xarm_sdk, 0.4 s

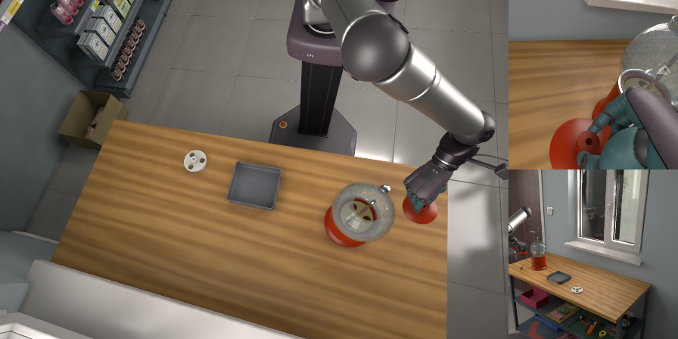R 494 339 158, 23 24 -94, 73 -69 0, 11, tips 15 29 124, 15 65 126, 7 45 63, -10 43 56, -22 41 51. Base. Camera 735 27 939, -31 -20 -93, -23 96 -14
arm.set_servo_cartesian([493.7, 339.2, 158.1, 180.0, -19.2, 46.6])
arm.set_gripper_position(96)
arm.move_thumb(15.1, 29.2, 124.4)
arm.move_index(14.9, 64.8, 125.7)
arm.move_middle(6.6, 45.2, 62.9)
arm.move_ring(-9.9, 43.0, 56.2)
arm.move_little(-21.7, 41.4, 51.2)
base.move(0.0, 0.0, 0.0)

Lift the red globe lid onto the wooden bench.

arm.set_servo_cartesian([488.7, 352.5, 60.8, 179.8, -19.5, 49.3])
arm.set_gripper_position(0)
arm.move_thumb(16.2, 43.4, 120.3)
arm.move_index(17.0, 50.6, 121.5)
arm.move_middle(6.5, 45.4, 63.1)
arm.move_ring(-10.2, 42.5, 56.3)
arm.move_little(-21.3, 41.4, 51.2)
